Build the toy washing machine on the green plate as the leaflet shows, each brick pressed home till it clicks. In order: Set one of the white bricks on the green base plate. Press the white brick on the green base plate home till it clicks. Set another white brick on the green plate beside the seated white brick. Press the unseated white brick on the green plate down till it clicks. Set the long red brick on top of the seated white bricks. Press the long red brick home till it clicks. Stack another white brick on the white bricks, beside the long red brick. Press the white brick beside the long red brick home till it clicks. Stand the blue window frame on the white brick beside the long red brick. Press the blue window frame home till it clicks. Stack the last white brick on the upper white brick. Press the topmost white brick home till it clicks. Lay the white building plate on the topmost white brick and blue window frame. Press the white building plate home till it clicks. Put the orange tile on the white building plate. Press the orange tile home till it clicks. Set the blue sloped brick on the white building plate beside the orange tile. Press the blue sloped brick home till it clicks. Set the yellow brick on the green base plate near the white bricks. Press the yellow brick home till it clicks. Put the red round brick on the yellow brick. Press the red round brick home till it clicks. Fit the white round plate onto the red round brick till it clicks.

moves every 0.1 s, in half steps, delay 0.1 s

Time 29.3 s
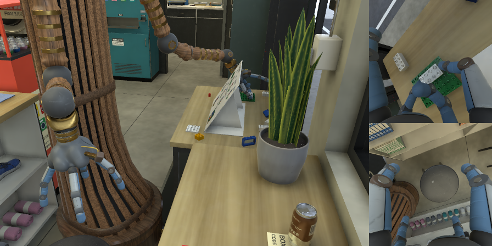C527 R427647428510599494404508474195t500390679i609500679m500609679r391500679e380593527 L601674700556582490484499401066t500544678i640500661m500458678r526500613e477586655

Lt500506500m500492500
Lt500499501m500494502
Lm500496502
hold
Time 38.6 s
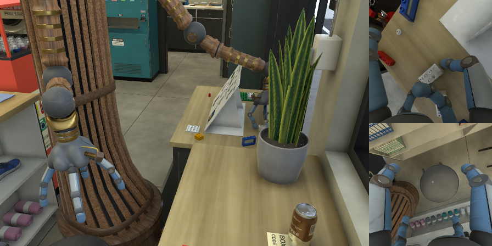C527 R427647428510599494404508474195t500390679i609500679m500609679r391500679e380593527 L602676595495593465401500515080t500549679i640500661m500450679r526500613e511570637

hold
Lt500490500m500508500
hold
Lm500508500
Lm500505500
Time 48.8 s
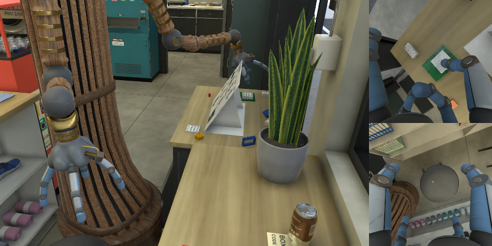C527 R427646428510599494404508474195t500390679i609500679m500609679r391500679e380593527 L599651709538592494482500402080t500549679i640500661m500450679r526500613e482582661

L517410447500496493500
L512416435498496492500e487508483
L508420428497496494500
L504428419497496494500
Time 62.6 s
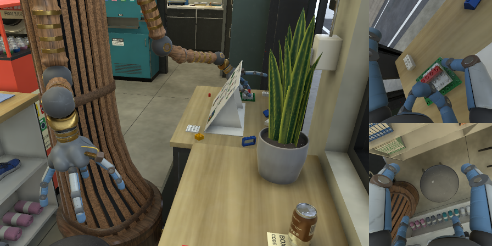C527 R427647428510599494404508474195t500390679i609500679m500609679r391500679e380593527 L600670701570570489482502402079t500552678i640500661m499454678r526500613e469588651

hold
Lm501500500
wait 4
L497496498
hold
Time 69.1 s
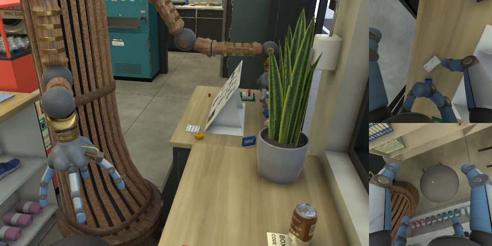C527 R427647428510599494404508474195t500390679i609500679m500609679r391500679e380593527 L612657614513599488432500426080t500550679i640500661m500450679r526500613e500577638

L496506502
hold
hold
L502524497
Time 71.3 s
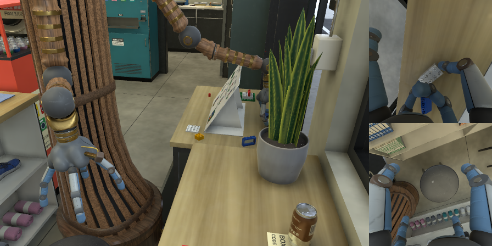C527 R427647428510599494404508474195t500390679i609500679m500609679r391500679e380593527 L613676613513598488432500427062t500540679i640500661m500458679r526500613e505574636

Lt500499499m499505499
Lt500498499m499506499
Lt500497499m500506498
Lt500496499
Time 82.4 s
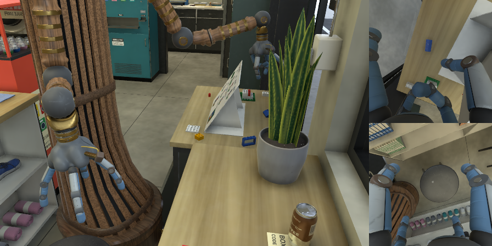C527 R427647428510599494404508474195t500390679i609500679m500609679r391500679e380593527 L605625650510599494444500417080t500550679i640500661m500450679r526500613e496578650

L493492394499520502500
L487502395499520502500
L487508395500520500500
L485514396502520501500
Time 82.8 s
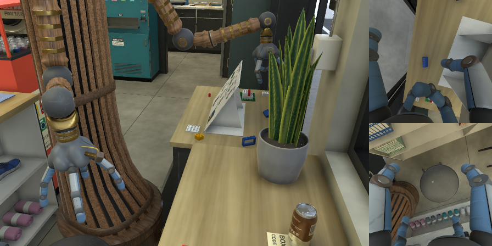C527 R427647428510599494404508474195t500390679i609500679m500609679r391500679e380593527 L604625626507599493432500427080t500550679i640500661m500450679r526500613e497578644

L481520398502520501500
L477526401500520500500e500502477
L473530403499518502500e499502478
L470534406499518502500e497502473
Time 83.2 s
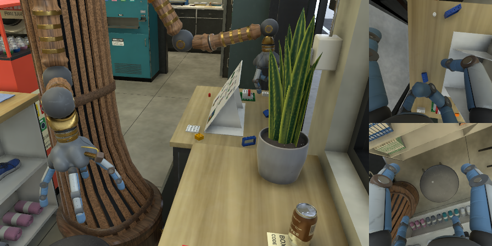C527 R427647428510599494404508474195t500390679i609500679m500609679r391500679e380593527 L599630604505600493422500438080t500550679i640500661m500450679r526500613e497579637

L465538405500520500500e496502472
L460538409500520500500
L455536411500520500500
L448536414500520500500
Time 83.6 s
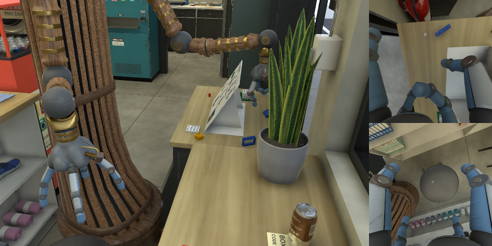C527 R427647428510599494404508474195t500390679i609500679m500609679r391500679e380593527 L592639583503600494413500450080t500550679i640500661m500450679r526500613e495580632

L445534419502520501500
L445534424502518501500
L449534433500516500500
L459530451500512500500
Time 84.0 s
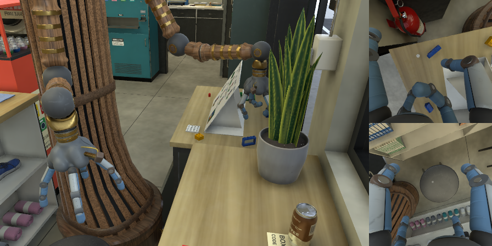C527 R427647428510599494404508474195t500390679i609500679m500609679r391500679e380593527 L580647564502600495407500464080t500550679i640500661m500450679r526500613e492581626

L474524466498506499500
L487512483498502499500
hold
hold
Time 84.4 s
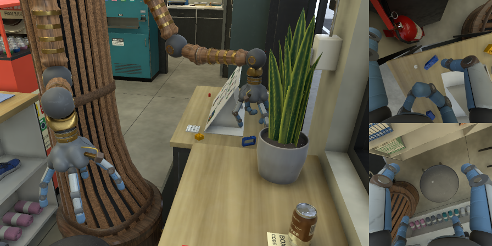C527 R427647428510599494404508474195t500390679i609500679m500609679r391500679e380593527 L575652558502600495405500468080t500550679i640500661m500450679r526500613e489582623

hold
hold
hold
L498500503
L500500504
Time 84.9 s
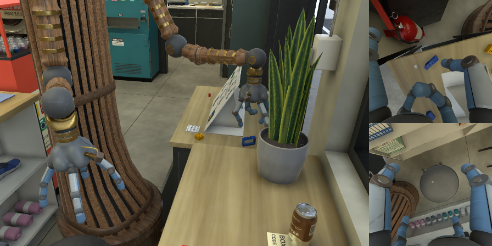C527 R427647428510599494404508474195t500390679i609500679m500609679r391500679e380593527 L575651558502600495405500468080t500550679i640500661m500450679r526500613e489582623

hold
hold
hold
L498530499
L497560498500502500500
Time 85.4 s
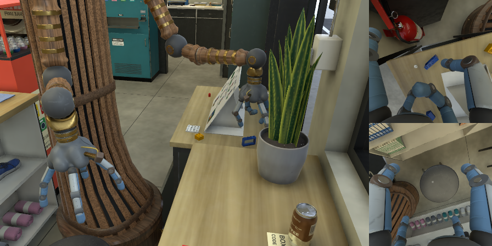C527 R427647428510599494404508474195t500390679i609500679m500609679r391500679e380593527 L575652558502600495405500468080t500550679i640500661m500450679r526500613e489582623

L497566498
L498558499
L498546499e513494498
L498532499
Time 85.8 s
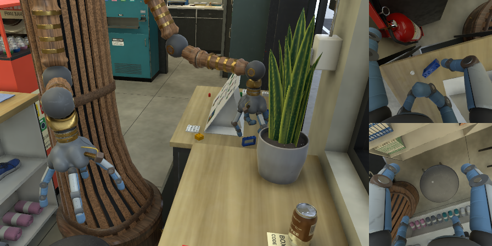C527 R427647428510599494404508474195t500390679i609500679m500609679r391500679e380593527 L575666558501600495405500469080t500550679i640500661m500450679r526500613e490582622

L499522502
L496516502
L499508502
hold
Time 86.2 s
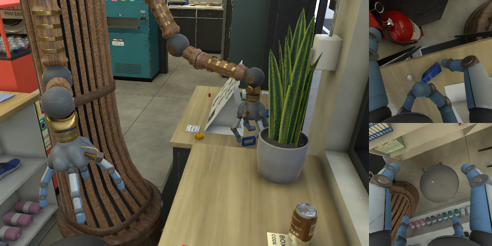C527 R427647428510599494404508474195t500390679i609500679m500609679r391500679e380593527 L575671557502600495405500469080t500550679i640500661m500450679r526500613e491581622

hold
hold
Lt500490500m500508500
hold
Lm500508500
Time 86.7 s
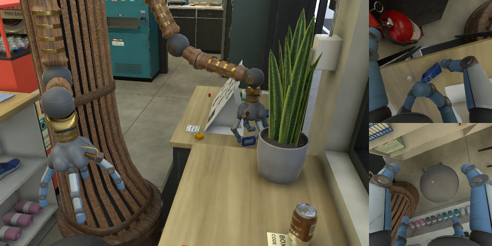C527 R427647428510599494404508474195t500390679i609500679m500609679r391500679e380593527 L575672557502600495405500469072t500545679i640500661m500454679r526500613e491581622

Lm500505500
hold
Lm499503500
Lm499504499
Lm499505499
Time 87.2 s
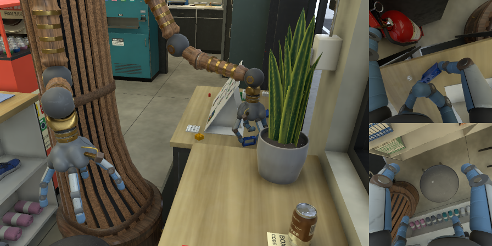C527 R427647428510599494404508474195t500390679i609500679m500609679r391500679e380593527 L575672557502600495405500469062t500540679i640500661m500459679r526500613e491581622

Lt500498500m499506498
hold
Lt500496500m500505498
hold
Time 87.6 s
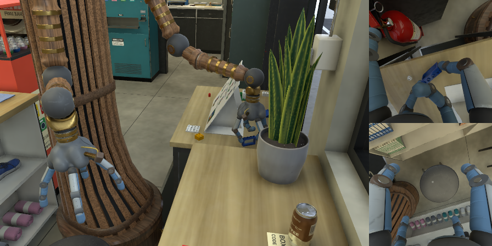C527 R427647428510599494404508474195t500390679i609500679m500609679r391500679e380593527 L575672557502600495405500469060t500541679i640500661m499461679r526500613e491581622

L500496504
L504488516
L510480534500496500500
L519476558500490500500
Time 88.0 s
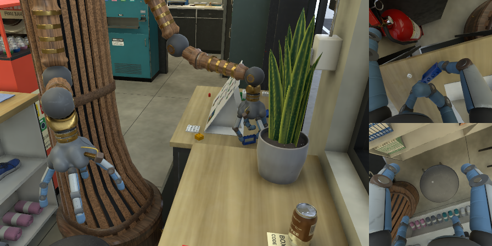C527 R427647428510599494404508474195t500390679i609500679m500609679r391500679e380593527 L576670560502600495405500468060t500540680i640500661m499461679r526500613e491582622

L530476580500484500500
L534478592500480500500
L534480596502478501500
L534480596502478501500
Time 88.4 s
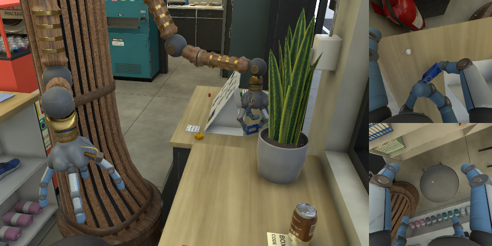C527 R427647428510599494404508474195t500390679i609500679m500609679r391500679e380593527 L583665578502600495410500456060t500540680i640500661m499461679r526500613e489583628

L534478596500478500500
L534478596500478500500
L534480596502478501500e518494529
L534480596502478501500e519492530
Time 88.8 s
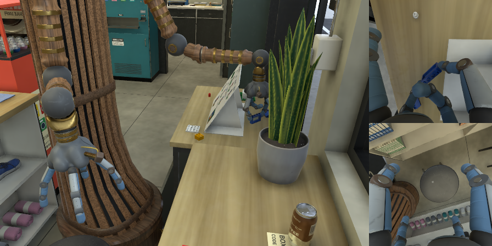C527 R427647428510599494404508474195t500390679i609500679m500609679r391500679e380593527 L591661599503600495419499441060t500540680i640500661m499461679r526500613e489583633

L532484600502478501500e520490526
L533486598501478498500e521488524
L533488598501478498500
L530490599500478500500
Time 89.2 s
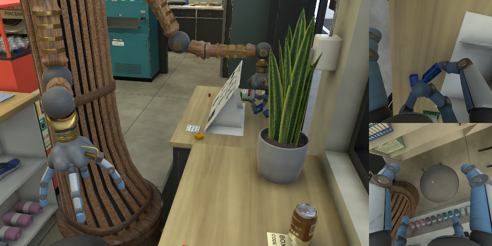C527 R427647428510599494404508474195t500390679i609500679m500609679r391500679e380593527 L598658621504600496430499428060t500540680i640500661m499461679r526500613e492581639

L527492600502478501500
L529494601503478499500
L527498600501478498500
L526498599501478498500
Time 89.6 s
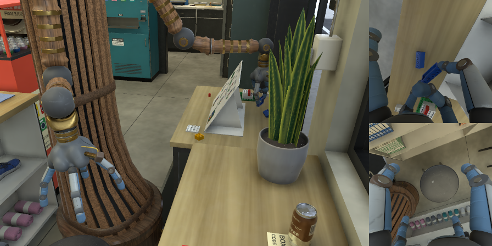C527 R427647428510599494404508474195t500390679i609500679m500609679r391500679e380593527 L605657644504600497444499417060t500540680i640500661m499461679r526500613e498578645

L522500601503478499500
L517504601500478500500
L515504601500478500500e531470542
L507504602501480498500
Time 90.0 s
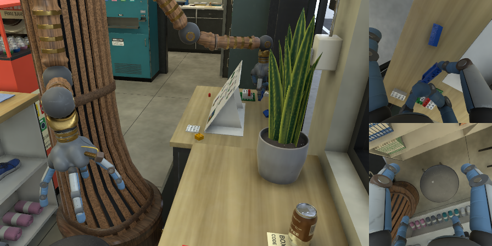C527 R427647428510599494404508474195t500390679i609500679m500609679r391500679e380593527 L610658666504600497459498409060t500540680i640500661m499461679r526500613e505572652

L499504604501480498500
L487506597503478499500
L482504589503480499500
L479506571501484498500
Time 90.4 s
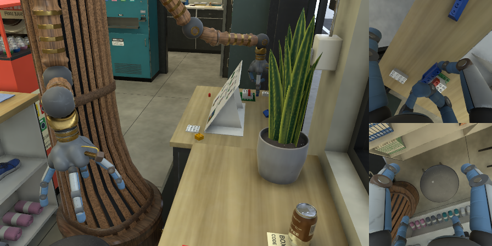C527 R427646428510599494404508474195t500390679i609500679m500609679r391500679e380593527 L610660689504600498474499403060t500540680i640500661m499461679r526500613e509567661

L485506554501488498500
L487508534502494501500
L491508523502496501500
L494506510
